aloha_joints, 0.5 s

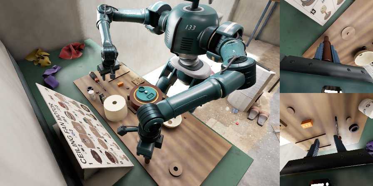R joints 101 32 -111 97 -89 95 -19, 459 -204 907, -5 -37 -93, 99 -14 0, 48. L joints 105 31 -120 57 -67 79 -39, 603 290 934, 0 1 -100, -86 -51 0, 21. Torso joints 360. Base. Camera 784 460 1485, -46 -54 -71, -75 66 -1
[1.824, 0.538, -2.102, 0.990, -1.168, 1.371, -0.677, 0.19, 1.765, 0.553, -1.936, 1.698, -1.556, 1.652, -0.327, 0.44, 0.360, 0.000, 0.000, 0.000]

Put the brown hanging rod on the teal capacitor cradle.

[2.023, 0.568, -2.172, 1.346, -1.113, 1.344, 0.195, 0.11, 1.766, 0.554, -1.936, 1.699, -1.555, 1.652, -0.327, 0.44, 0.359, 0.000, 0.000, 0.000]
